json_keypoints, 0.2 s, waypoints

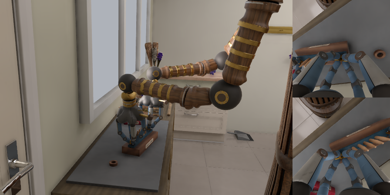R 615 -77 85, -2 19 -98, 90 43 7, 16, tips 0 -18 178, 18 0 178, 0 18 178, -19 -1 178. L 602 135 85, 0 -19 -98, -60 79 -16, 13, tips 0 16 177, 19 0 179, 0 -17 177, -17 0 179. Base. Camera 67 1138 568, 41 -88 -24, -90 -43 3
{"right": {"points": [616.5, -99.8, 202.9, 598.3, -84.6, 83.9, 631.0, -69.2, 86.3], "thumb": [0.0, -17.7, 178.3], "index": [17.8, -0.3, 178.5], "middle": [0.1, 18.1, 178.3], "ring": [-18.7, -0.7, 178.3]}, "left": {"points": [602.2, 158.1, 203.0, 592.5, 148.2, 82.6, 612.2, 122.0, 87.8], "thumb": [0.0, 16.2, 176.8], "index": [18.9, 0.2, 178.5], "middle": [0.1, -16.6, 176.9], "ring": [-17.3, 0.5, 178.6]}, "base": [0.0, 0.0, 0.000]}

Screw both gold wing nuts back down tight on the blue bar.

{"right": {"points": [616.0, -98.8, 202.6, 597.1, -77.2, 84.7, 632.6, -76.3, 84.5], "thumb": [0.0, -16.8, 177.3], "index": [16.1, 1.1, 177.3], "middle": [0.1, 17.9, 178.1], "ring": [-18.0, -1.8, 177.6]}, "left": {"points": [601.4, 157.9, 203.3, 599.2, 150.2, 82.5, 605.9, 120.0, 88.5], "thumb": [0.0, 15.8, 177.0], "index": [18.5, 0.2, 178.4], "middle": [1.0, -15.4, 176.2], "ring": [-16.0, 0.1, 178.2]}, "base": [0.1, -0.1, 0.000]}
